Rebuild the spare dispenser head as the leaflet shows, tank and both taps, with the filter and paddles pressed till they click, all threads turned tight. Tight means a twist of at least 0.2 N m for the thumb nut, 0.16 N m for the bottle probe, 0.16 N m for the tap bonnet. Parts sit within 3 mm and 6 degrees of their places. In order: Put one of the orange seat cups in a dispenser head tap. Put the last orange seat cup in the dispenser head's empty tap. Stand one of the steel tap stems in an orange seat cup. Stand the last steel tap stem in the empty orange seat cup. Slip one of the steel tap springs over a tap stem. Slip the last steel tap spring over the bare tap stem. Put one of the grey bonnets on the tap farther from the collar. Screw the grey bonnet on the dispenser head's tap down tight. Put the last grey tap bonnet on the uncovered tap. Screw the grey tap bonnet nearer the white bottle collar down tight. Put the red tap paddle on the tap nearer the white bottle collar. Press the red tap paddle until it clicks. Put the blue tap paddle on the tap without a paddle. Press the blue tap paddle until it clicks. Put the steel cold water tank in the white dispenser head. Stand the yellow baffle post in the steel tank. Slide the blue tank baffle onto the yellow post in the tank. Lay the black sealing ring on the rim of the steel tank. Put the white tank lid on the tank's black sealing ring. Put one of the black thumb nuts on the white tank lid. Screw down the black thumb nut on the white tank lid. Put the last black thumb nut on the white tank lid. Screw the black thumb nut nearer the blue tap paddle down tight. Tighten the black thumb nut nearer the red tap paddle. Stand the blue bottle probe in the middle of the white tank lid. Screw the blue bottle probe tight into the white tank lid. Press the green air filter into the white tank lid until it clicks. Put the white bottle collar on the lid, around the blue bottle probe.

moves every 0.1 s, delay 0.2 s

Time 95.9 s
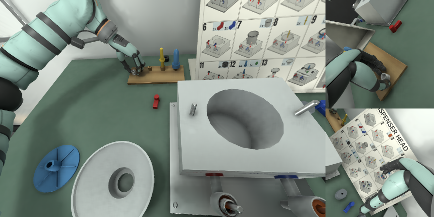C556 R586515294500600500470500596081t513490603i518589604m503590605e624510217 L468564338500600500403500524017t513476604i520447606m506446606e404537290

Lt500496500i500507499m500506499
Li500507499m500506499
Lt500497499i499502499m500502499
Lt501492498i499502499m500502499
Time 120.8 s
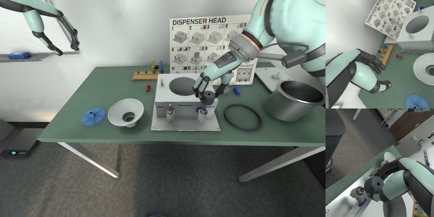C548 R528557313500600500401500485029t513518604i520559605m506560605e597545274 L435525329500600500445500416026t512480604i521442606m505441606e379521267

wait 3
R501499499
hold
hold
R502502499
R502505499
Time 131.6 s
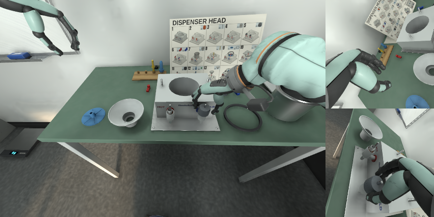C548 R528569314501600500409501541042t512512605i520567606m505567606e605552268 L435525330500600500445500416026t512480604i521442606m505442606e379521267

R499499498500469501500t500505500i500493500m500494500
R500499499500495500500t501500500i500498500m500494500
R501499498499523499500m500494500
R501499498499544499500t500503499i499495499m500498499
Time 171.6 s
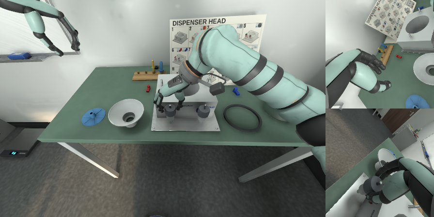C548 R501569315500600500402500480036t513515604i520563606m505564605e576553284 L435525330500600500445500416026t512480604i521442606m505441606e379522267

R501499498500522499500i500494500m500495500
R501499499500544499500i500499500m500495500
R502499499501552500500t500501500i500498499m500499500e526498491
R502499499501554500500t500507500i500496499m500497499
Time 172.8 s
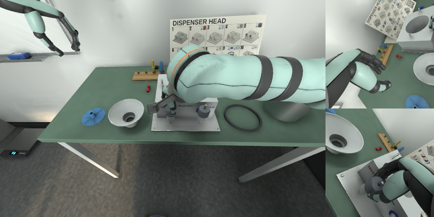C548 R500570315500600499493501600028t512517604i521557605m505559605e575524282 L436525330500600500445500416026t512480604i521442606m505441606e379522267

R501496498501531499500
R501496498501511499500
hold
hold
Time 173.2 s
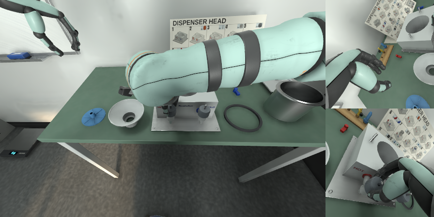C548 R501569315500600499548501588029t512518604i520558606m505560605e562512280 L436525330500600500445500416026t512480604i521442606m505441606e380522267

R501497497500502500500t501509498i499492498m500493498
R501497497500499500500t500503500i500497500m500498500
R500497497500478500500t500499500i500501500m500501500e522522506
R500498497500457500500t500499500i500501500m500501500
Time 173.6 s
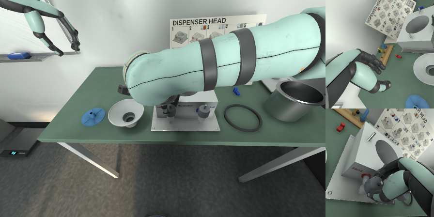C548 R501569315500600499549501587029t513517604i520558606m505560606e562511280 L436525330500600500445500416026t512480604i521442606m505442606e379521267

R501498498500448500500t500497500i500501499m500501499
R501498499501446501500t500497500i500501499m500501499
R501499499501445501500t500494500i499506500m500505500
R501499499501445501500t500496500i499507500m500505500e525550495
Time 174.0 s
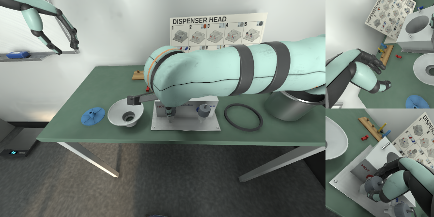C548 R500568314501600499488501599034t513516605i521561606m505562606e579530282 L435524329500600500445500416026t512480604i521442606m505442606e379521267

R502498500500446501500t500498500i499505500
R502499500500446501500m500501500
R501499500500445501500e491528502
R501499500500446501500t500504500i500497500m500497500
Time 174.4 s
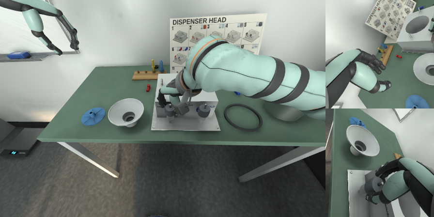C548 R501569314501600500419501558043t513512605i520567606m505567606e587547281 L435525329500600500445500416026t512480604i521442606m505441606e379521267

R500498499500446501500t500506500i500495500m500494500
R500499499500450500500
R500499499501470500500t500505500i500495500m500494500
R500499499501494500500t500499500i500495500m500494500
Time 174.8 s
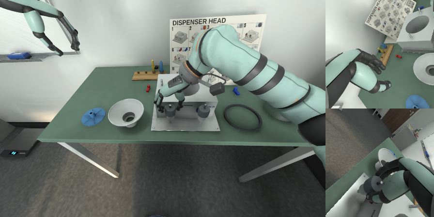C548 R501569315500600500402500480036t513515605i520564606m505563606e576552284 L435525330500600500445500416026t512480604i521442606m505441606e379521267

R501499498500522499500i500495500m500494500
R502499498500544499500i500494500m500497500e525504492
R502498499501552500500t500504500i500499500m500498499
R502498500501554500500t500509499i500497499m500495498
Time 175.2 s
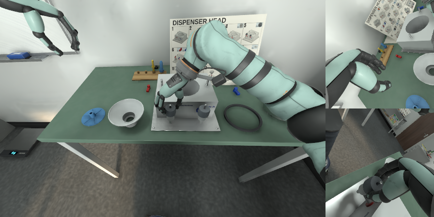C548 R500569315500600500401500487032t513514605i520559606m505559606e581552282 L435525330500600500445500416026t512480604i521442606m505441606e379522267

R501499499500554500500t501514497i499494498m500493497e512480496
R501498499500554500500t501514497i499492498m500491497
R501498499501554500500
R501498498501554500500
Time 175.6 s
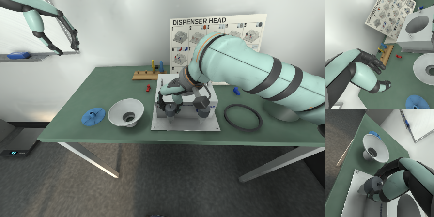C548 R500569315501600499422501563029t512517604i520558605m505559606e586543281 L435525330500600500445500416026t512480604i521442606m505441606e379521267

R501497498501554500500
R501497498501554499500
R500497498501554499500
R500497498501551499500t502509499i499495499m500493498e452460496
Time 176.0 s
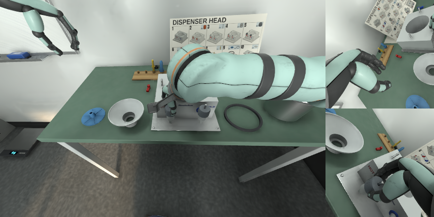C548 R500569315500600499492501600029t512517604i521558605m505559606e575523282 L435525329500600500445500416026t512480604i521442606m505441606e379521267

R501497498502533499500t501503500i500498500m500497500
R501497498502509499500t500499500i500501500m500501500
R501497498500480500500t500499500i500501500
R501498498500457500500t500498500i500501500m500501499
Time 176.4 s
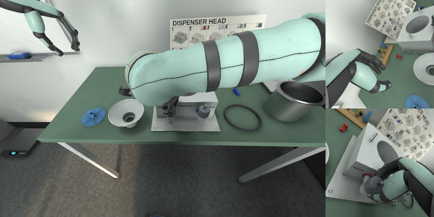C548 R501570315500600500549500587030t512517605i521559606m505560607e562512280 L436525330500600500445500416026t512480604i521442606m505441606e379522267

R501499499500448501500t500497500i500502500m500501500
R501499499500446501500t500494500i500507499m500506499
R501498499501446501500t501496500i499507499
R501498499501446501500t501498500i499504500m500504499e525549495
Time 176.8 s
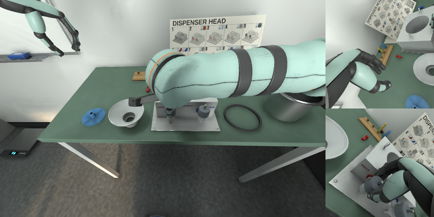C548 R500570315501600499487502599035t512515605i521562606m505562606e580531282 L436525330500600500445500416026t512480604i521442606m505441606e379522267

R501499499500446501500
R501500500500446501500m500499500
R501499500500446501500
R500498499500446501500t500504500i500497500m500497500e481519507
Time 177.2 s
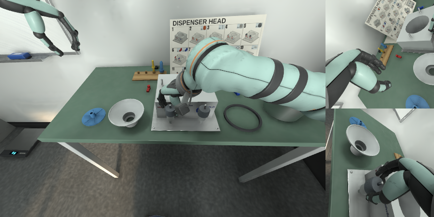C548 R501569315501600500419501558043t512512605i520567606m505567605e587548281 L435525330500600500445500416026t512480604i521442606m505441606e379522267

R500498499500446501500t500505500i500495500m500495500
R500499499500449500500t500505500i500495500m500495500
R500498499500469500500t500505500i500494500m500495500
R500499498501495500500t500499500i500494500m500495500
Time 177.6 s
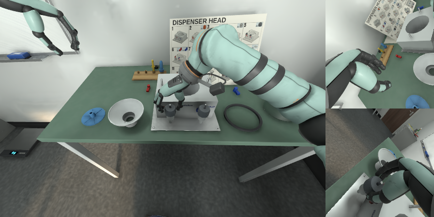C548 R501569315500600500402500480036t513515605i520564606m505564605e576551284 L435525329500600500445500416026t512480604i521442606m505441606e379521267

R501499498501523499500i500494500m500495500
R502499498500543499500i500498500m500495500
R502499499500552500500t500504499i499497499m500499499e526498491
R501499500500554500500t501509498i499495498m500497498
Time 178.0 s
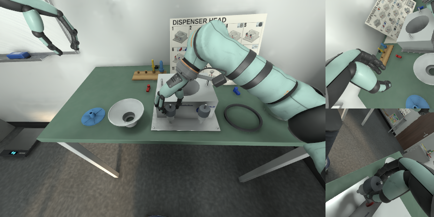C548 R501569314501600500400501497032t512514605i521559606m505559606e581551282 L435525329500600500445500416026t512480604i521442606m505441606e379521267

R501499500500554500500t501514497i499493498m500494497
R501498499501554500500t501514497i499492498m500493497e502473499
R501498499501553500500t501513498m500493498
R501498499501553500500
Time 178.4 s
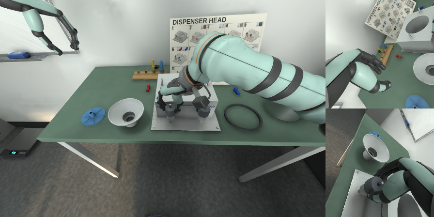C548 R500569315501600499423501563029t513517604i520558605m505559605e587542280 L435525329500600500445500416026t512480604i521442606m505441606e379521267

R501498498501554500500
R501497498501553500500
R501497498500553499500
R501497498500550499500
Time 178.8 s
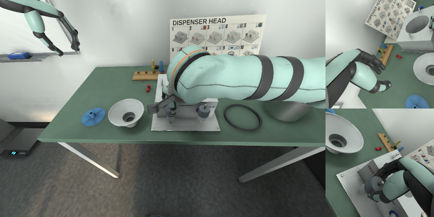C548 R500570315500600499493501600029t512517604i520558605m506560605e575524282 L435525330500600500445500416026t512480604i521442606m505441606e379521267

R501497498501531499500
R501497498501511499500
hold
hold
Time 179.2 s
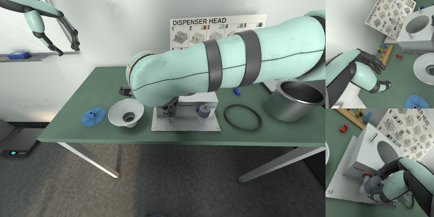C548 R501570315500600500548500587029t512517604i520558605m506560605e562511280 L436525330500600500445500416026t512480604i521442606m505442606e380521267

R500497498500501500500t502509498i499494498m499494498
R500497498500498500500t500503500i500498500m500498500
R500498497500478500500t500499500i500501500m500501500e521522506
R500498497500457500500t500499500i500501500m500501500
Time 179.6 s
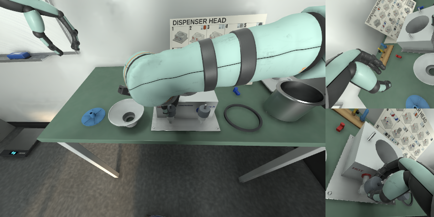C548 R501570315500600500549500587029t512517604i520558605m505560605e562511280 L436525330500600500445500416026t512480604i521442606m505441606e379521267

R501498498500448500500t500498500i500501500m500501500
R501499499500446500500t500497500i500501500m500502500
R501499499500445501500t500495500i500506500m501505500
R501499499500445501500t500497500m500505499e526550495
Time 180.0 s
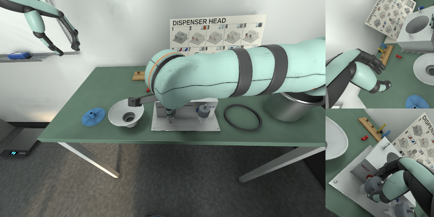C548 R500569315501600500488501599033t512516604i521561606m505562606e579530282 L436525330500600500445500416026t512480604i521442606m505441606e379522267

R502499500500446501500m500503499
R502500500500446501500
R501500499500446501500i499500500
R500499499500446501500t501504500i499497500m500497500e480520507
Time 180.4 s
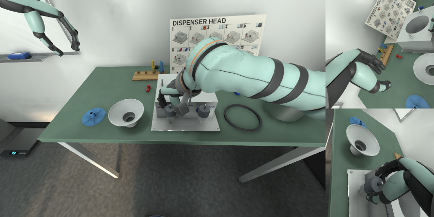C548 R501569315501600500418501558042t512512604i521566606m505567605e587547280 L435525330500600500445500416026t512480604i521442606m505441606e379522267

R500498499500446500500t501506500i499494500m500495500
R500499499500450500500i500494500
R500499498500469501500t500504500i500494500m500495500
R500499498500494500500t500499500i500494500m500495500
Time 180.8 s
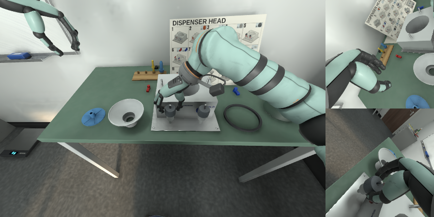C548 R501570315500600501402500480035t513516604i520563606m505563605e577552284 L435525330500600500445500416026t512480604i521442606m505441606e379522267

R501499498500523499500t499499500i500498500m500495500
R501499499500544499500m500495500
R502499499500552500500t500504499i500497499m500499499e525497491
R501499499500553500500t500509499i499493499m500497499
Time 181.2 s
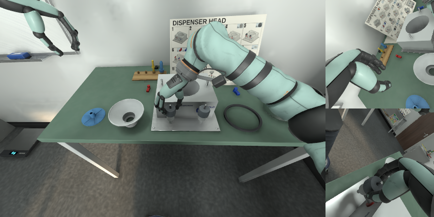C548 R501570315500600501401500487032t513514605i520559606m506559605e582551282 L436525330500600500445500416026t512480604i521442606m505441606e379522267

R501499499500554500500t501514498i499491498m499494498
R501498499501554500500t501514498m499493498e502473500
R501498499501554500500
R501498499500554500500t502512498
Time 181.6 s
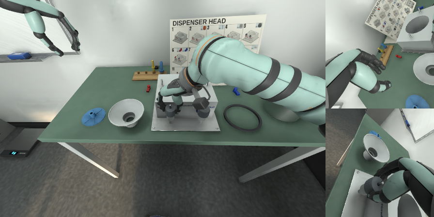C548 R500570315501600500422501563029t512517604i520558606m505559605e587543281 L435525330500600500445500416026t512480604i521442606m505442606e379522267

R501498499501554500500
R501498498501554500500
R501498498501554499500
R501497498501550499500t502509498i499494498m500494498
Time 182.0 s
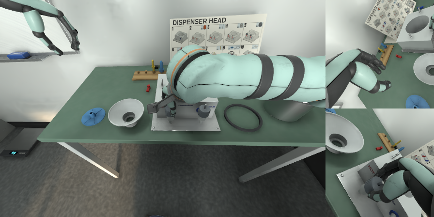C548 R500570315500600499493501600029t512517604i520558606m505559605e575523282 L435525330500600500445500416026t512480604i521442606m505441606e379521267

R501497498501532499500t501503500i500498500m500498500
R501497498501509499500t500499500i500501500m500501500
R501498498500481500500t500498500m500501500e520522506
R501498498500458500500t500498500i500501500m500501500
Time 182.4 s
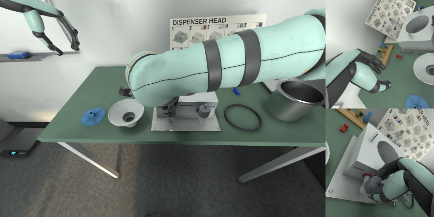C548 R501570315500600499548500588030t512517604i521559606m505561606e562511280 L436525329500600500445500416026t512480604i521442606m505441606e380521267

R501499499500448500500t500497500i500501500m500501500
R501499499500445501500t500494500i500506500m500505500
R501499499500445501500t501497500i499507499m500505499
R501499499501446501500i499505499
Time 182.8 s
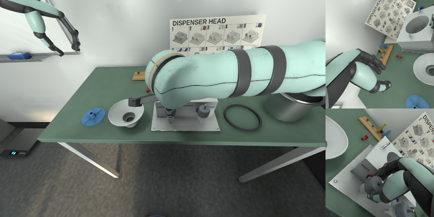C548 R500570315501600499488501599035t512514605i521561606m505563606e580531282 L436525330500600500445500416026t512480604i521442606m505441606e379522267

R501499499501446501500m500501500
R501499499500446501500
R501498500500446501500e491528503
R501498500500445501500t500504500i500498500m500497500
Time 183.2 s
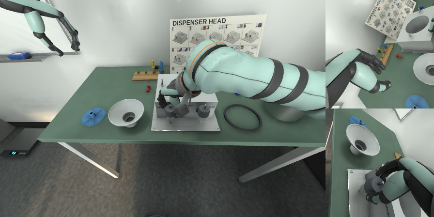C548 R501570315501600500419501558043t512512604i520567605m505567605e587547280 L435525330500600500445500416026t512480604i521442606m505441606e379522267

R500499499499446501500t500505500i500495500m500495500
R500499499500450500500t500505500m500495500
R500499498500469500500t500505500i500495500m500495500
R500499498500495500500t500504500i500496500m500494500
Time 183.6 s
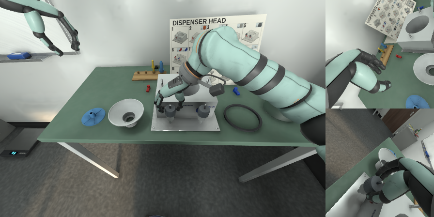C548 R501570315500600500402500480036t513515605i520564605m505564606e577551284 L435525330500600500445500416026t512480604i521442606m505441606e379521267

R501499498500523499500t500499500i500496500m500494500
R501499498500543499500i500496501m501494500e525503492
R501499499500552500500t501502499i500501500m500498499
R501499499500554500500t502509498i500499499m500496498
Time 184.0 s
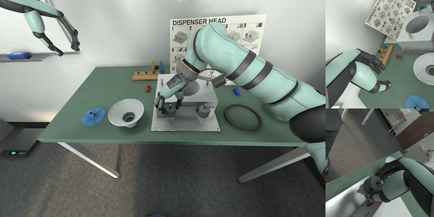C548 R501570315501600500401501487032t512515605i520560605m505559606e581551282 L436525330500600500445500416026t512480604i521442606m505442606e379522267

R501498499501554500500t502515497i500497498m499494497e512480495
R501498499501554500500t502516497i499494499m500492497
R501498499501554501500
R500497499501554500500m500491497
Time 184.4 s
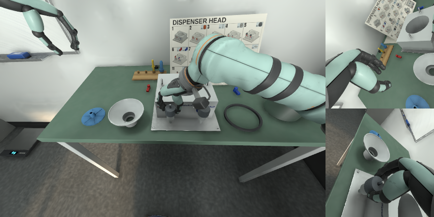C548 R500570315501600500422501563030t512517604i520559605m505559606e587542280 L435525330500600500445500416026t512480604i521442606m505441606e379521267

R500497499500553500500t501513498
R500497498501553500500
R500497498501554499500
R501497498501550499500
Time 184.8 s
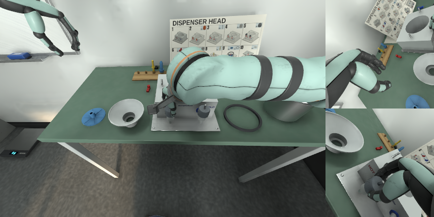C548 R500570315500600499492501600029t512517604i520559605m506559606e575523282 L435525330500600500445500416026t512480604i521442606m505441606e379522267

R501497498501531499500
R501497498500511499500
R501497498500502500500
hold
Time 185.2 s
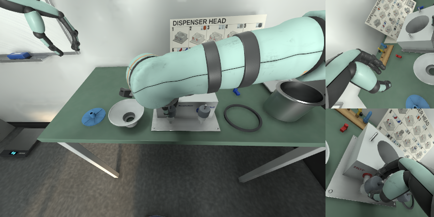C548 R501570315500600500549500587029t512518604i520559605m506560606e562511280 L436525330500600500445500416026t512480604i521442606m505442606e379522267

Rt502510498i500496499m499493498
R500497499500501500500t500503500i500499500m500497500
R500497498500498500500t500499500i500501500m500501500
R500498498500478500500t500499500i500501500e521522506
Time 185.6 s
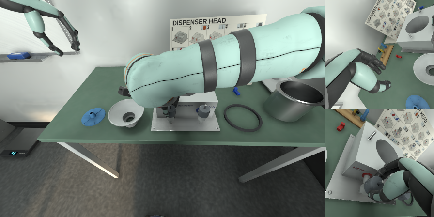C548 R501570315500600500549500587029t512518604i520559605m505560606e561511280 L436525330500600500445500416026t512480604i521442606m505441606e379521267

R500498499500457500500t500498500i500502500m500501499
R502499499500448500500t500497500i500502500m500502500
R502499499500446501500t500494500i500505500m500506499
R501499499500446501500t501496500m500505500
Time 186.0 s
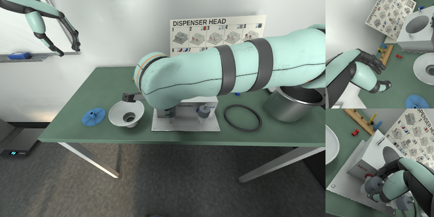C548 R500570315501600499508501600034t512516605i520562606m505563606e576524282 L436525330500600500445500416026t512480604i521442606m505441606e379522267

R501499499500446501500m500503499e526549496
R501499499500446501500
R501500499500445501500
R501499500500445501500
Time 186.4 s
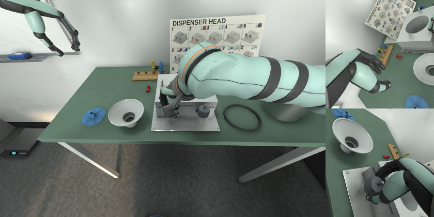C548 R500570314501600500432501574042t512512605i520566606m505567605e587543281 L435525330500600500445500416026t512480604i521442606m505442606e379522267

R501499499500446501500t500504500i500497500m500497500
R500498499499446501500t500506500i500495500m500495500e472512509
R500498499500450501500t500506500i500494500
R500499498500470501500t500505500i500494500m500495500
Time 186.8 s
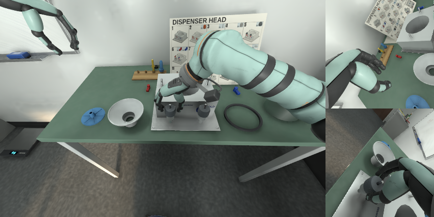C548 R501570315501600500400501500040t513513605i520565606m505566605e580551283 L435525329500600500445500416026t512480604i521442606m505441606e379521267

R500500498500494500500t500500499i500494500m500495500
R501499499500522499500i500499500m500495500
R501499499500544499500m500495500
R501499499500552499500i500497499m500499500
